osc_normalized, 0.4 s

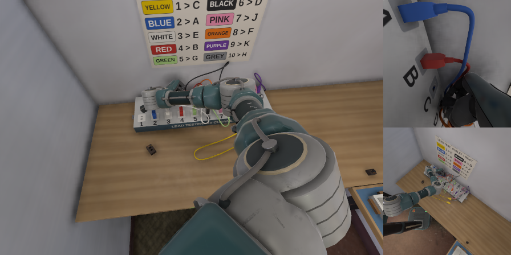R 540 -438 61, -36 -62 -70, 79 -61 13, 2, tips 8 39 122, 15 67 126, 7 46 63, -11 43 55, -22 42 51. Base. Head -45 57. Camera 101 -51 697, 38 -38 -84, -71 -71 0

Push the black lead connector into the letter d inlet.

[0.023, -0.011, 0.063, -0.007, -0.009, -0.002, 1.00, -0.020, -0.124, 0.080, -0.026, 0.109, 0.081, 0.000, -0.006, 0.024, 0.002, -0.015, 0.024, 0.002, -0.012, 0.014, 0.000, 0.000, 0.000, 0.000, 0.000]
